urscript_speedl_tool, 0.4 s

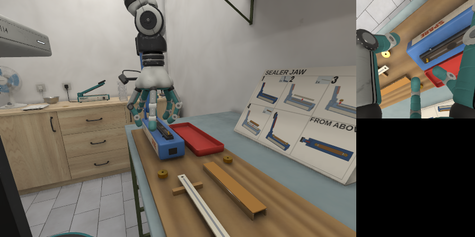R -67 129 485, -1 100 0, 94 1 34, 69, tips 0 -51 147, 110 -36 132, 22 31 141, -23 31 142, -113 -37 129. Camera 266, -1 25 97, 100 4 0

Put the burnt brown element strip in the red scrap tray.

speedl(in_tool([0.064, 0.013, -0.008, 0.00, 0.00, 0.00]), a=5)
rq_move(186)
set_thumb([0.000, 0.034, -0.029])
set_index([0.000, 0.000, 0.000])
set_middle([-0.011, -0.013, -0.008])
set_ring([0.014, -0.020, -0.010])
set_little([0.000, 0.000, 0.000])
